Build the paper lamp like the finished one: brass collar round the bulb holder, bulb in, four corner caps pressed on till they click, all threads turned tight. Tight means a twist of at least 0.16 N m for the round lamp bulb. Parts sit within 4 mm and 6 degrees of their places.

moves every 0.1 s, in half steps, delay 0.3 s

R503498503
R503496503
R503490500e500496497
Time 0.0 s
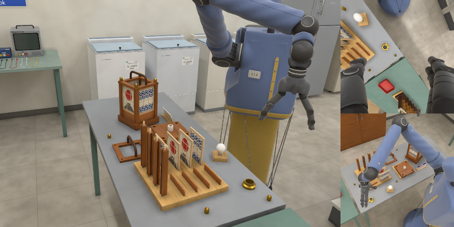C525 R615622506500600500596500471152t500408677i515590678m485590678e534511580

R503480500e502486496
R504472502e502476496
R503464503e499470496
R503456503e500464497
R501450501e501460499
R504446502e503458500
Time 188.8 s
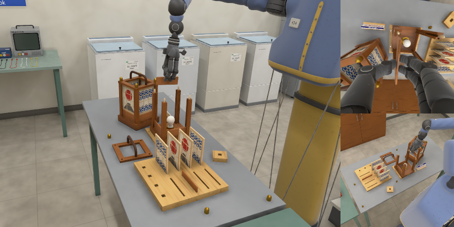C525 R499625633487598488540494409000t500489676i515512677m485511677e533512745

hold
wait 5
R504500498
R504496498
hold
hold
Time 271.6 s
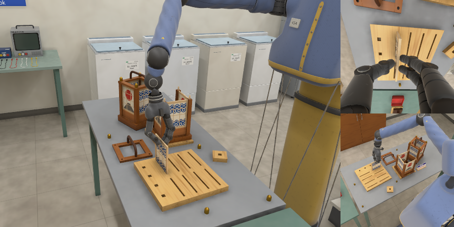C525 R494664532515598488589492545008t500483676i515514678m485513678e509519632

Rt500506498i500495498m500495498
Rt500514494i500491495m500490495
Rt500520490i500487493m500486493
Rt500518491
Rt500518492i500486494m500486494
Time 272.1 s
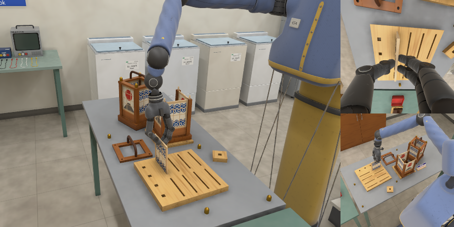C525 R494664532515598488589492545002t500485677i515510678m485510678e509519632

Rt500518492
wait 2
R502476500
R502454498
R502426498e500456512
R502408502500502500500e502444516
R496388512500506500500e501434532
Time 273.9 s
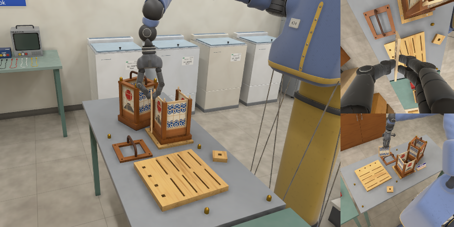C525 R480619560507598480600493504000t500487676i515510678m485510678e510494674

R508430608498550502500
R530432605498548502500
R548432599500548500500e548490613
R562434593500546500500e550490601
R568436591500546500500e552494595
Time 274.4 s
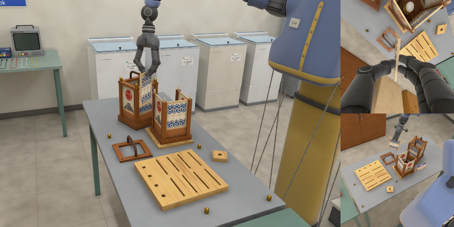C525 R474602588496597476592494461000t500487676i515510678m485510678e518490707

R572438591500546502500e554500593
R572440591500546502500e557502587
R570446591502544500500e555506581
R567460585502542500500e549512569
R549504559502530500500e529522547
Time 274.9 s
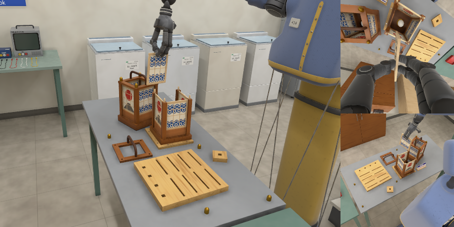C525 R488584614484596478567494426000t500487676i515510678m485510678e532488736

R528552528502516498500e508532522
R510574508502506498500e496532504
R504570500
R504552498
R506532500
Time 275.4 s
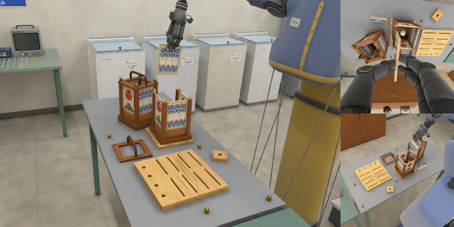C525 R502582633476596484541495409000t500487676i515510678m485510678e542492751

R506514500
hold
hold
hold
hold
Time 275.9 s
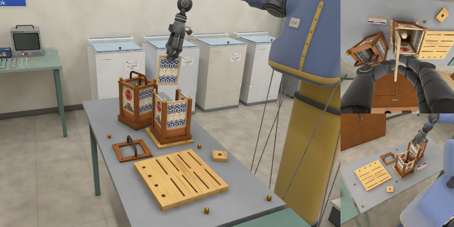C525 R502595633477596484540495409000t500487676i515510678m485510678e540497751

hold
hold
hold
hold
hold
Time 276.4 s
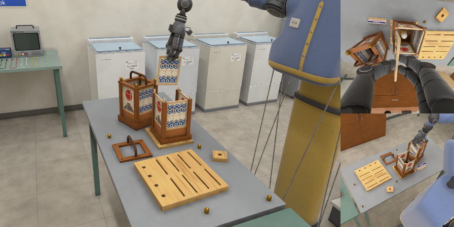C525 R502595633477596484540495409000t500487676i515510678m485510678e540497751

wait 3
R504500500
R504506500
R504508500
R502508500
R502508500
R504510500
R504510500
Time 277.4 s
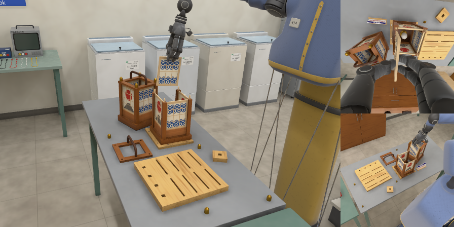C525 R502596633477596484540495409000t500487676i515510678m485510678e540497751

R504508500
R504508498
R504508498
R504508498
R504508498
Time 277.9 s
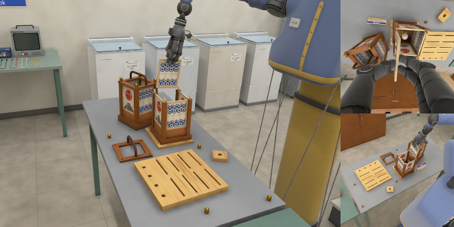C525 R501600634477596484540495409000t500487676i515510678m485510678e540499751

R504508498
R504508500
R506508500e504502504
R508506500
R506506498
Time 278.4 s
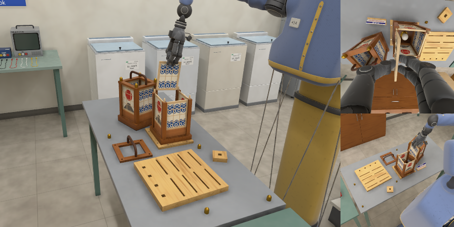C525 R502603634477596484541495409000t500487676i515510678m485510678e539500751

R504508498
R502508498
R502508500
R502508500
R504506498
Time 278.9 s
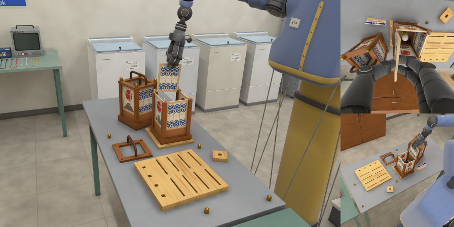C525 R502606634477596484541495409000t500487676i515510678m485510678e539500750

hold
R504498498
hold
hold
R496504498502500494500t500514493i500489495m500489495
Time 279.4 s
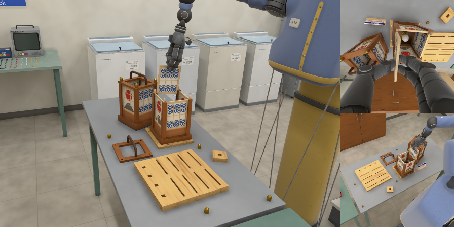C525 R502608634477596484541495409000t500487676i515510678m485510678e539501750

R488514496504500490500t500512495i500491496m500491496
R482520496506500488500t500510496i500492497m500492497
R484526496506500490500t500508496i500493497m500493497
R492530496502500494500t500508497i500494498m500494498
R500536496t500507497
R506540496500500500500i500495498m500495498e492514492
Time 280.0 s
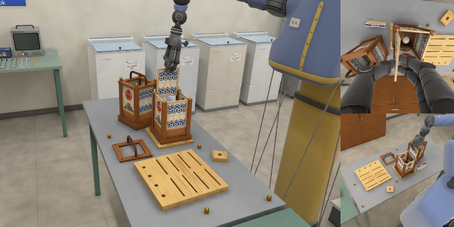C525 R499612633484598487540495409001t500487676i515510678m485510678e536501746

R506546494t500506498e490512490
R504552496
R502558498
R502564500
R502566502m500496498
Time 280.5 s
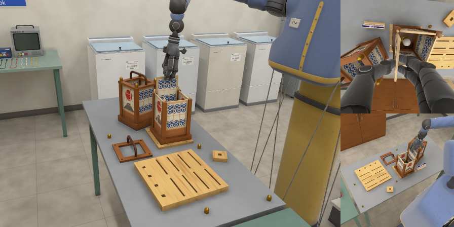C525 R498624632486598488540495409002t500486676i515510678m485510678e532503742

R504558502i500496498
R504548500e498542504
R504532498e500538506
R504520500
hold
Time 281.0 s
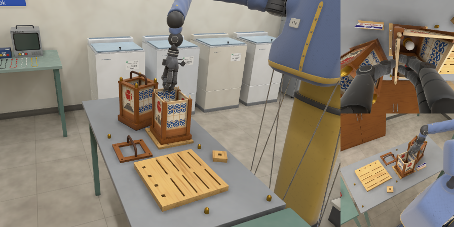C525 R498641633486598488540495409002t500486676i515510678m485510678e529511740

R502500498
hold
hold
R502498500
hold
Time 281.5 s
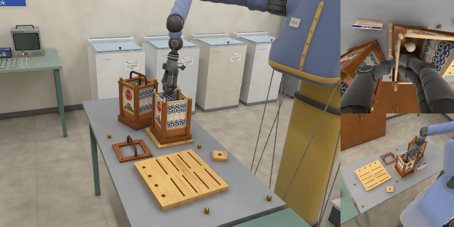C525 R498645633486598488540495409002t500486676i515511678m485510678e529516740

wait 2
Rt500505498i500496499m500496499
Rt500502499i500498499m500498499
Rt500499500i500501500m500501500
Rt500498500i500502500m500502500
Rt500497500i500503500m500503500
Rt500497500i500504500m500504500
Rt500498500i500504500m500504500
hold
R504494498t500498500i500503500m500503500
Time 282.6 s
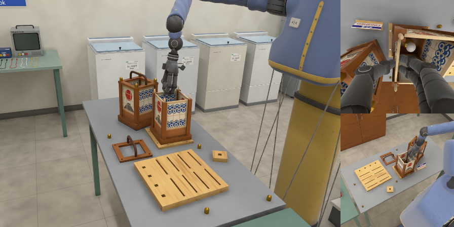C525 R498645633486598488540495409006t500484676i515513678m485513678e529516740

R504480498t500491500i500509500m500510500
R504460500i500509500m500509500
R504432500
R504412498e514466514
R496400486502492498500
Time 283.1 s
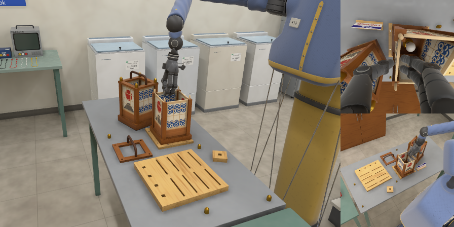C525 R498644633486598488540495409018t500479677i515519678m485519678e529515740

R482398472502480498500
R463440443504458496500
R443498419508440496500e448476411
R434534405510430496500
R432544403508428498500
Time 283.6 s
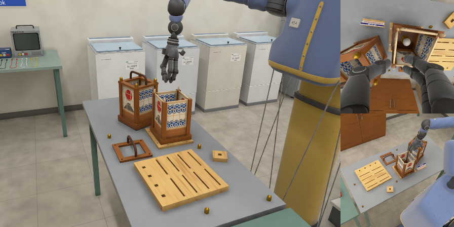C525 R497622630487598487546495411030t500473676i515526678m485525678e531507742

R436546407508428498500
R437544409508428500500e450502363
R440544407508428502500e456500355
R440544407508428504500e464506351
R437550409508430506500e472512352
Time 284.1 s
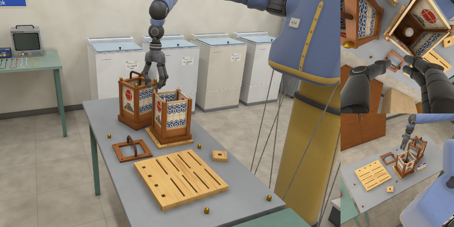C525 R480629607499599490588496453030t500473676i515526678m485525678e516504712

R439556411506432506500e480520352
R449572425506442506500
R461590441504454506500
R477606464502472506500e493592430
R488610484500486504500e495602460
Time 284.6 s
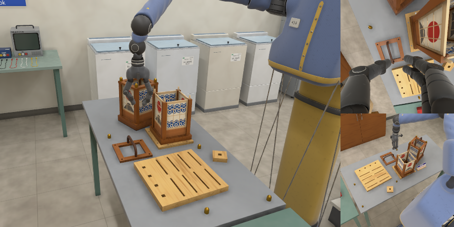C525 R463642583502600497599498517030t500473676i515526678m485525678e507505672

R498602498
R502586502
R504564500
R504544500
R504520500
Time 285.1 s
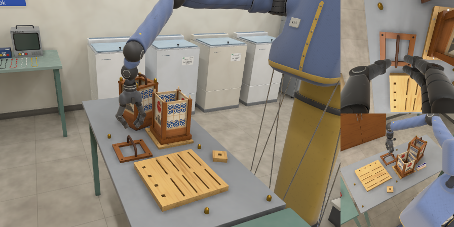C525 R456669574502600500592499540030t500473676i515526678m485525678e506523654

R502506502
hold
hold
hold
hold
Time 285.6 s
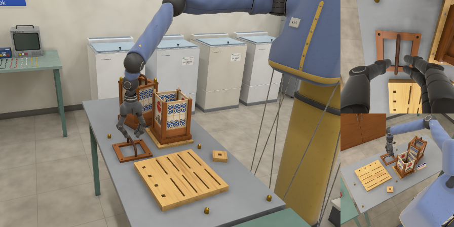C525 R457680574501600500592500540030t500473676i515526678m485525678e506531652

R502520500
R502540500
R502548500
R502538498
R504520498
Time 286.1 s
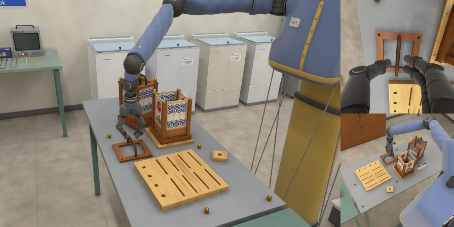C525 R456683575501600500592500540030t500473676i515526678m485525678e506532651

hold
hold
Rt500504500i500496500m500496500
Rt500505500i500495500m500495500
Rt500505500i500495500m500495500
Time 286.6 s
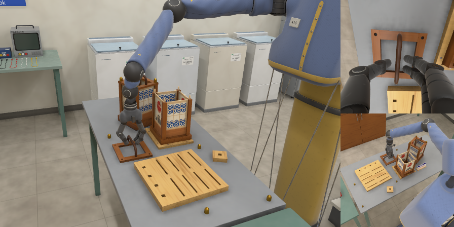C525 R456690574500600500592500540030t500473676i515526678m485525678e507538649

Rt500505500i500495500m500495500
Rt500505500i500495500m500495500
Rt500505500i500495500m500495500
Rt500505500i500495500m500495500
Rt500505500i500495500m500495500
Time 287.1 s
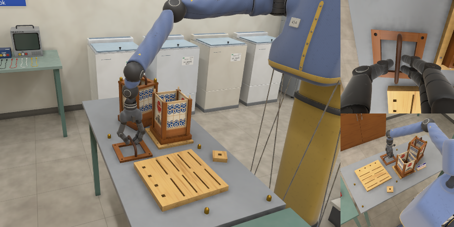C525 R456690574500600500592500540017t500480676i515519678m485519678e507538649

Rt500502499i500498499m500498499
Rt500507496i500495497m500495497
Rt500511495i500491496m500491496
Rt500513494i500490496m500490496
Rt500512495
hold
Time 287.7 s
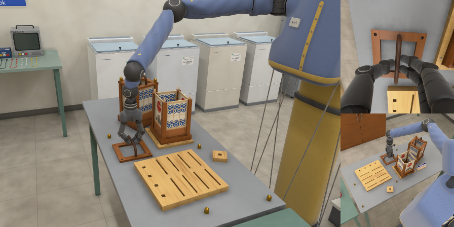C525 R456690574500600500592500540009t500484676i515515678m485515678e507538649

hold
R502476500
R502454500
R502426498
R506410498e496444510
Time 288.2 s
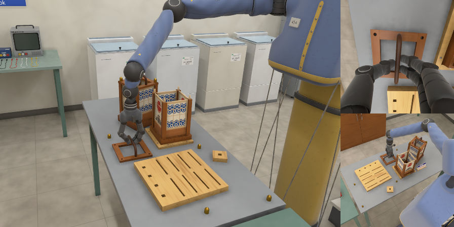C525 R456690574500600500592500540007t500485676i515515678m485515678e507538649

R504390500
R504378500
R502374498
R502372498
R502372500e506430510
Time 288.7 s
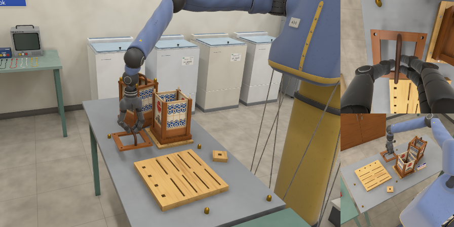C525 R456671574500600499592500540007t500485676i515515678m485515678e506525654

R504372500e508430508
R504374500e510432508
R506374502
R522380510
R540390523
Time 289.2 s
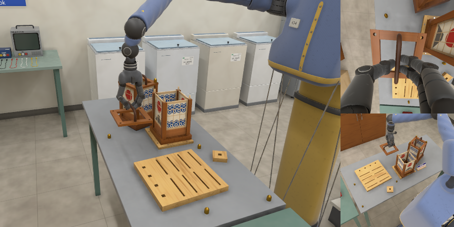C525 R456639574500600499592500540007t500485676i515515678m485515678e507505662

R565420543
R587452559e515470578
R599486570e513490584
R603508568502500498500e511504580
R605520568e511514578
